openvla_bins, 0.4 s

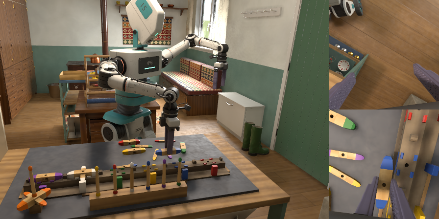R 18 184 1140, -4 95 32, 28 31 -91, 26. L 384 -168 1760, -3 95 31, 58 -23 78, 128. Base. Camera 630, 3 -95 -31

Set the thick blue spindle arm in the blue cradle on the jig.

134 129 129 128 131 129 0 128 128 128 128 128 128 255 128 128 128
